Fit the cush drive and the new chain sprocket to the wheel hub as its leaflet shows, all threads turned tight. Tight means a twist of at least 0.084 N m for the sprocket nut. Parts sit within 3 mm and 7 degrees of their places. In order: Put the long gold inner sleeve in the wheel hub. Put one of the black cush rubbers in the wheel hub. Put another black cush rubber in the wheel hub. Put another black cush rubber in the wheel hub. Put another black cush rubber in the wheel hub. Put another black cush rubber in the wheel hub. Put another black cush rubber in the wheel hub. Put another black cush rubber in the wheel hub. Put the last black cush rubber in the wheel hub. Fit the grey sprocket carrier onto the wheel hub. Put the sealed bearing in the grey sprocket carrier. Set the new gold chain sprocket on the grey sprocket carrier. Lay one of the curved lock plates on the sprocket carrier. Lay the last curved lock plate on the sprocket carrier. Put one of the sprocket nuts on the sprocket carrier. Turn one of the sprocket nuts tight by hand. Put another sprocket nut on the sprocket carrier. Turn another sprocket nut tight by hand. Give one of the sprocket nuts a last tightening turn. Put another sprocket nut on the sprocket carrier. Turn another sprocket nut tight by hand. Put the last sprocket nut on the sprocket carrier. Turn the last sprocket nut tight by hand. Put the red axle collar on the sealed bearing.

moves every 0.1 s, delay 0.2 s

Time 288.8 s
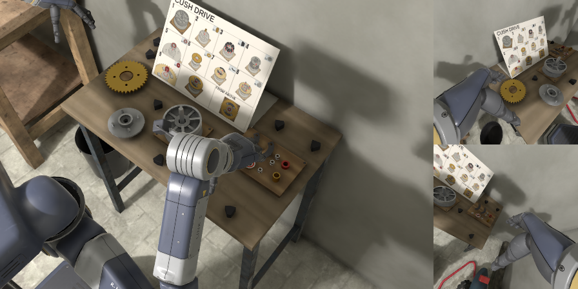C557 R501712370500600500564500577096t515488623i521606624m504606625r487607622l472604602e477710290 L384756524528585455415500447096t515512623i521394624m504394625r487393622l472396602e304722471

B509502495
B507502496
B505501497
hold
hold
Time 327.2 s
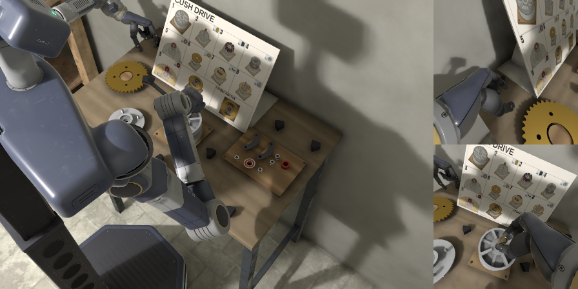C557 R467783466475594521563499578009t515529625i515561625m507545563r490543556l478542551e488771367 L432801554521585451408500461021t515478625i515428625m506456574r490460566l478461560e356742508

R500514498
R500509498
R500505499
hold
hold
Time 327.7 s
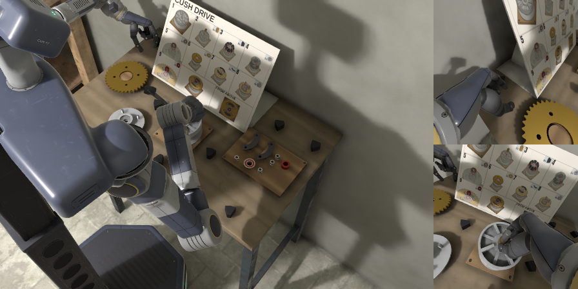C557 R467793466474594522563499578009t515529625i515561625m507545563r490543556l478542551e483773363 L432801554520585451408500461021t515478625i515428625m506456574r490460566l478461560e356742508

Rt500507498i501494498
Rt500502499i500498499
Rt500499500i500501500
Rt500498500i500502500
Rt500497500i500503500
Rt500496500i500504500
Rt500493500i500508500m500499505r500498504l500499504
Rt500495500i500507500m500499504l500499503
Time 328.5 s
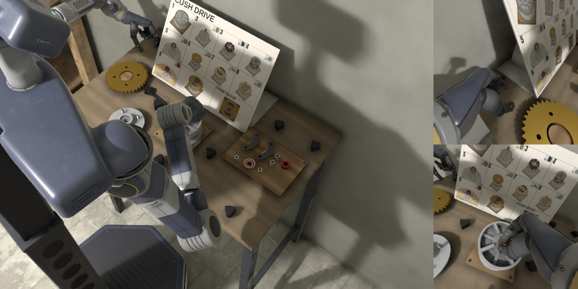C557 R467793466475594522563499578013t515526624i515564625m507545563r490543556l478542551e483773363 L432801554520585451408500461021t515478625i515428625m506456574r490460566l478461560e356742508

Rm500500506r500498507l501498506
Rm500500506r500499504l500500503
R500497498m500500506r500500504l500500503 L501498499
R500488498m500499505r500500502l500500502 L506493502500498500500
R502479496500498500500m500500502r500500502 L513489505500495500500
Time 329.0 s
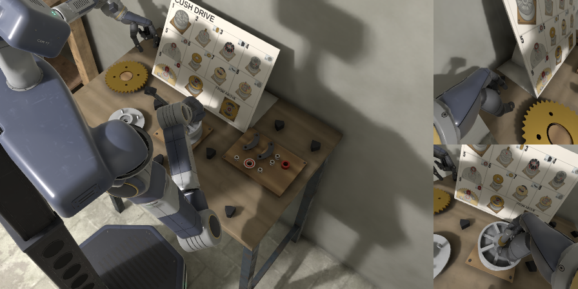C557 R467793466474594522563499578022t515521624i515572625m507544571r490541563l478540557e483773363 L432801554520585451408500461021t515478625i515428625m506456574r490460566l478461560e356742508

R510480489501493502500m500500501r500500502 L525493510500490500500
R519488481503488505500l501500501e513489472 L534499514500487500500
R524500477504486506500r500499501e510486460 L530503512500489500500
R525510476503484506500e508484460 L521505508500492500500
R524514476503484507500l500499501e508483465 L510505504
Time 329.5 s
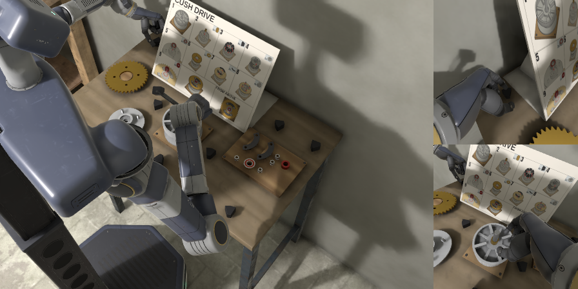C557 R472785461468592520553500585022t515521624i515572625m507544574r490541565l479540559e487770358 L444799559528585454415500448021t515478625i515428625m506456574r490460566l478461560e361741510

R524514476503484507500 L502505500501498499500
R524514476502484507500
R523515478502485507500 L499500499
R517519484502489505500
R510522491501494503500
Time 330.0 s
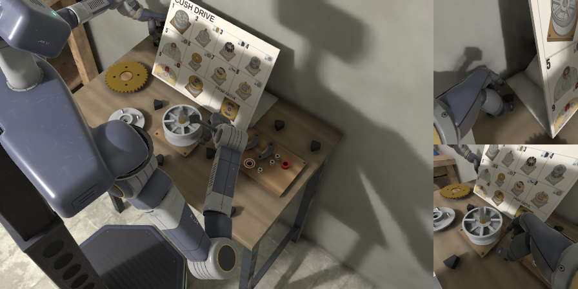C557 R485793448452587513526500597022t515521624i515572625m507544574r490540566l479539560e491761340 L448801561531584456418501443021t515478625i515428625m506456574r490460566l478461560e365742510

R502517496500497501500
R499509498
hold
hold
hold
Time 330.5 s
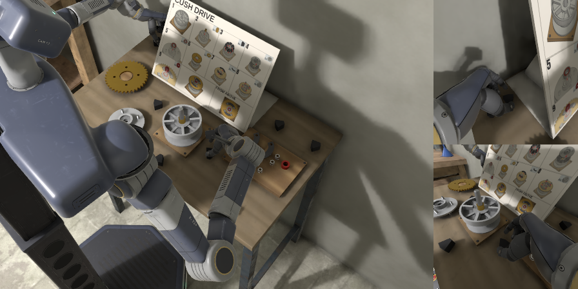C557 R489801445448585509517500598022t515521624i515572625m507544574r490540566l479539560e490762339 L449801561531585456418501443021t515478625i515428625m506456574r490460566l478461560e365742510

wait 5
R499500500
hold
hold
hold
R500506499 L500506499500500501500
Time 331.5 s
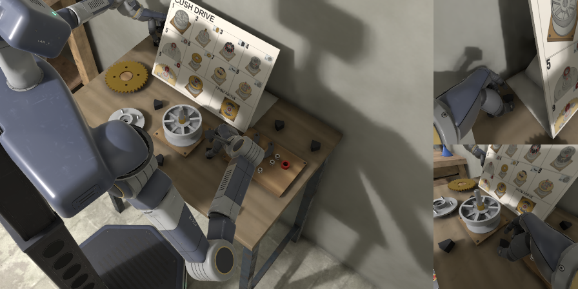C557 R489801445448585509518500598022t515521624i515572625m507544574r490540566l479539560e490762340 L449801561531585456418501443021t515478625i515428625m506456574r490460566l478461560e365742510

R500513498 L500513499500501501500
R500515499 L500515498
R499512499 L499512499
R498506499 L499506499
hold
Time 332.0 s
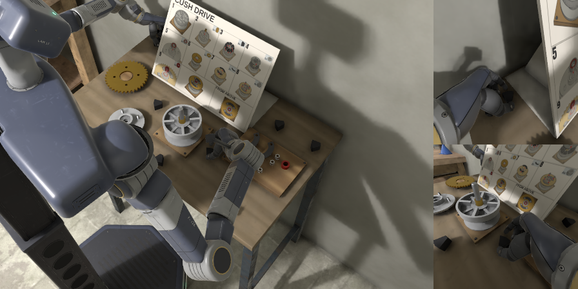C557 R489807445448585510518500598022t515521624i515572625m507544574r490540566l479539560e489763340 L449807561530585456417500444021t515478625i515428625m506456574r490460566l478461560e368744509

R500500499
hold
Rt500505500i500497500 Lt500494500i500503500
Ri500496500 Li500504500
Rt500505500i500496500 Lt500494500
Rt500505500i500496500 Lt500495500i500504500
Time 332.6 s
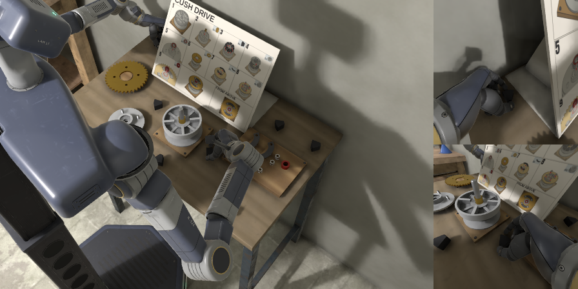C557 R489808445448585509518500598019t515523624i515571625m507544574r490540566l479539560e488764340 L449808561530585456417500443018t515476625i515430625m506456574r490460566l478461560e369744509

Ri500496500 Lt500498499i500501500
Rt500501500i500499500 Lt500495498i500505499m500500499r500500499l501500499
Rt500504499i500496499l500501499 Lt501491497i501509497m500500497r500500497l501500497
Rt500509498i501491498m500500497r500500497l501500497 Lt501489497i501511497
R499498499t500512497i501489497 L499499498m500500497r500500497l501500497
R500487499t501511497m500500497r500500497l501501497e506494498 L494494494500499500500m500500497r500500497l501500497
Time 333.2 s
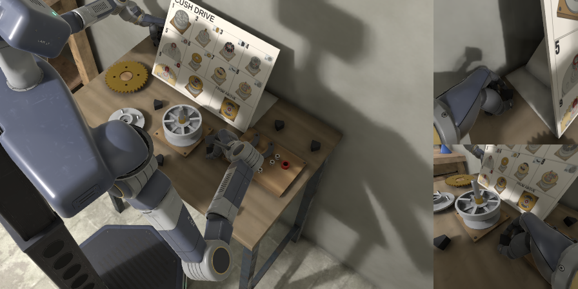C557 R489808445448585509518500598014t515526625i515568625m507544574r490540566l478539560e488764340 L449808561530585456417500444013t515472624i515432625m506456573r490460565l479461559e369744509

R500474499500501500500t501512497i501489497m500500497r500500497l501500497e510491497 L487490489500498500500m500500497r500500497e473499496
R497461502500504500500m500500497r500500497l501500498e512490498 L480492483500497500500m500500497r500500497l500500498
R494455507500507500500m500500497r500500497l500500498e513490500 L475496478500497500500m500500497r500500497l500500498
R491460514500511500500m500500497r500500497l500500498 L474499475500497500500
R488470519500516500500 L476501477500497500500m500500497r500499498l500499498
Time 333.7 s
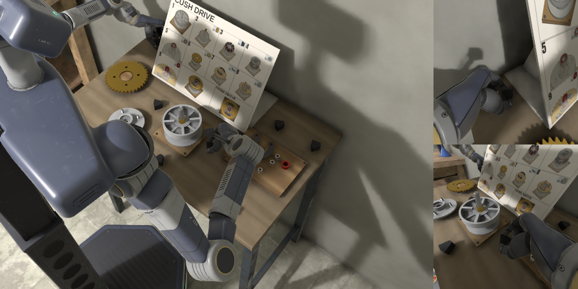C557 R489797446448585511520500598012t515528624i515566625m507544569r490540561l479539555e491761339 L444805557531585457419500441012t515471624i515433625m506456568r491460560l479461555e358745507

R487478521500518500500m500500497r500501498l500501498 L485505485500498500500
R488481521501518500500 L493508493
R488482521501518501500 Lm500499498r499499499l500499499
R487482521500518501500m500501498r499501499l500501499 L500501499
R487482521500519500500 L500500499
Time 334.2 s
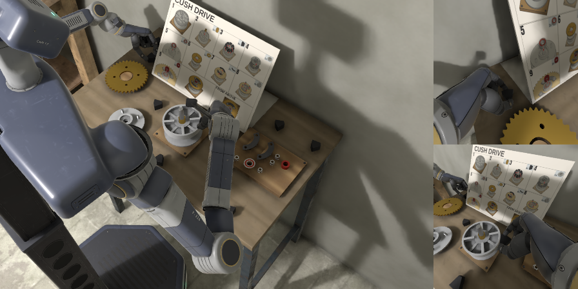C557 R483781456454585525547500589012t515528624i515566625m507544565r491540558l479540552e494761344 L434807548533585459422500438012t515471624i515433625m506456564r491459558l479460552e344749499

R487485520501519500500 Lt500490498r500499499l500499499
R488500518501517500500r500502499l500501499
R490517516500514500500
R494527510500509500500e484511506
R498530503e486508494
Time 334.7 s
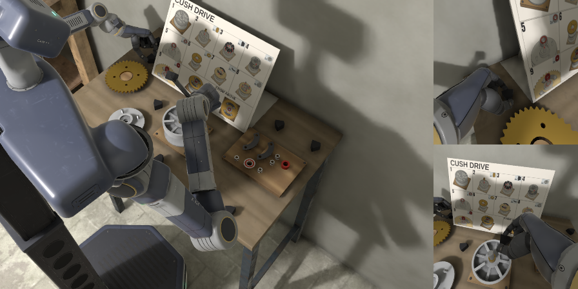C557 R477775469464584539573500568012t515528624i515566625m507545563r490541557l478541551e491768361 L434808549533585459422500438013t515471624i515433625m506455563r490458556l478458551e345749498

R500522498
R500511498
hold
L500499499
hold
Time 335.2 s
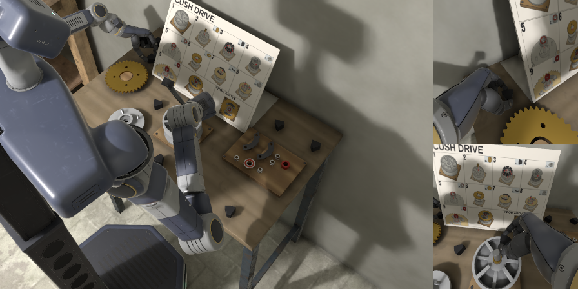C557 R475787472467584542578500562012t515528624i515566625m507545563r490543556l478542551e484772360 L434808548532585459422500438013t515471624i515433625m506455563r490458556l478458551e345749498

hold
hold
hold
R500500498
hold
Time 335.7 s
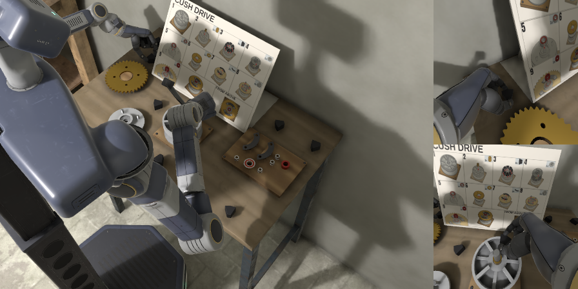C557 R475787472467585542578500562012t515528624i515566625m507545563r490543556l478542551e484772360 L434808549532585459422500438013t515471624i515433625m506455563r490458556l478458551e345749499

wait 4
R501499498
hold
hold
hold
R499503498499502500500 Lt501495499i501505499
R499505498499503501500 Lt500499500i500501500
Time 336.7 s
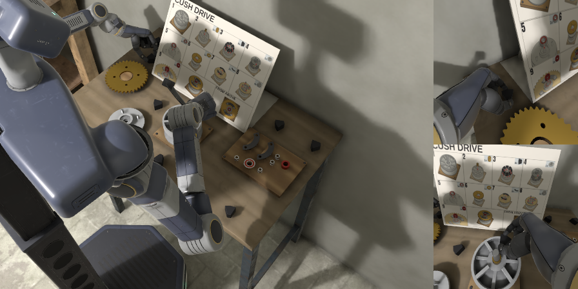C557 R476787471467585542578500562012t515528624i515566625m507545563r490543556l478542551e484772360 L434808549532585459422500438013t515471624i515433625m506455563r490458556l478458551e345749499

R500506498 Lt500502500i500498500
R501505498 Lt500503500i500497500
R502505497 Lt500503500i500497500
R502504497
R500504498 L501499499500506500500t500504500m500501504r500500503l500501503
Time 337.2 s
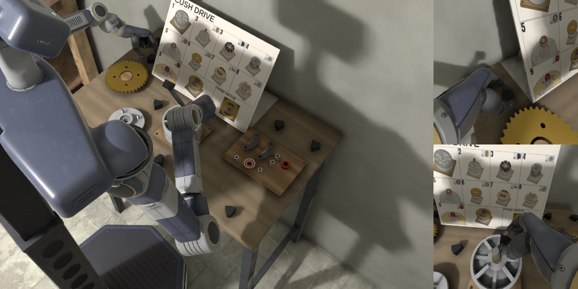C557 R476790471467585542580501560012t515528624i515566625m507545563r490543556l478542551e482773359 L434808549533585459422500438017t515474624i515430625m506455563r490458556l478458551e345749499

R500505498 L501499500500512500500m500501506r500501504
L502499500500514500500m500500506r500503504l501502506
R500501499 L502499500500515500500m500500506r500501505l500501503e521491515
L502498500500515499500m500500506r500501505l500500503
L502498499500514499500m500500502r500500504l500500502
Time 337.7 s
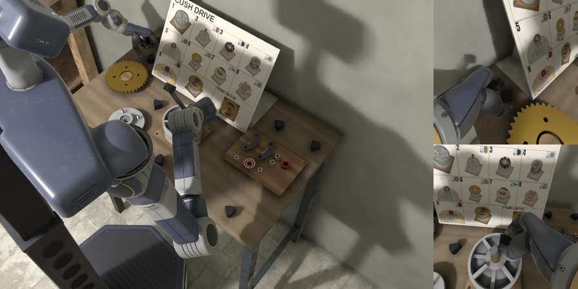C557 R476792471467585542580501560012t515528624i515566625m507545563r490543556l478542551e481774358 L434808549525585453412500452021t514478624i515428625m506456569r490460560l479460555e350748502

L501498499500508500500m500500502
L500499498r500500502
Ll500500501
Lm500500501
L500499499
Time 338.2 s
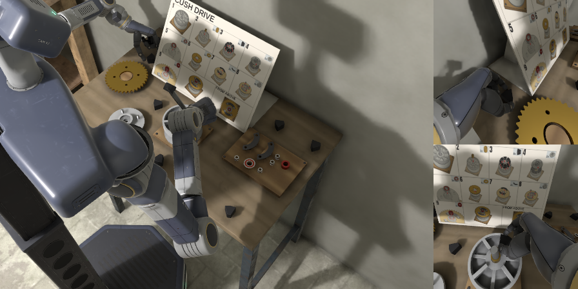C557 R476792471467585542580501560012t515528624i515566625m507545563r490543556l478542551e481774358 L435808549518585450406500467021t514478624i515428625m507456573r490460566l478460558e358745507

hold
Ll501501501
hold
Rt501506499i501495499 Lt501495500i500504500
Rt501500500i500499500
Rt500498500i500502500 Lt500495500
Rt500497500i500503500 Lt500496500i500504500
Rt500497500i500504500 Lt500501500i500501500
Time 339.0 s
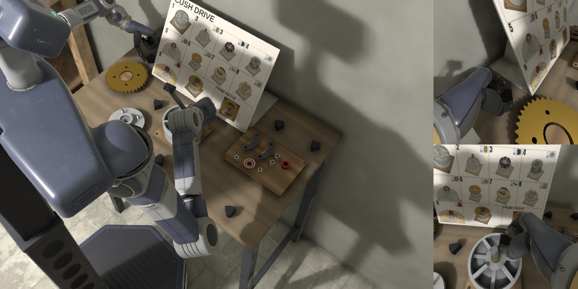C557 R476792471467585542580501560013t515527624i515567625m507545563r490543556l478542551e481774358 L434808549518585450406500466017t515475624i515431625m507457574r490460566l479461559e358745507

Rt500497500 Lt500497499i500503499r500500499
Rt500497500m500500501r500500501l500500501 Lt501492498i501507498m500500497r500500497l500500498
Rt500497500 Lt501488497i501510498
Rt500496500 Lm500500497r500500497l501500497
Li501510498m500500497r500500497
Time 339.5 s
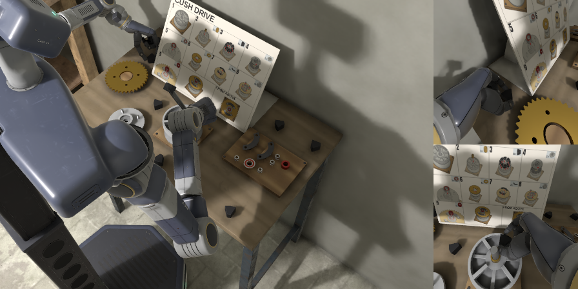C557 R476792471467585542580501560019t515524624i515571625m507545563r490543556l478542551e481774358 L435808549518585450406500466014t515473624i515432625m507456573r490460565l479461559e358745507

Rt499496500 L500492499t501490498m500500497r500500497l501499497
R500499499t499496500 L500480499m500500497r500500497
R501496499t499495500 L499466499m500500497r500500497l500500498
R501492499 L500454498m500500497r500500497l500500498e486480506
R501485499500500500500 L501447496e485477506
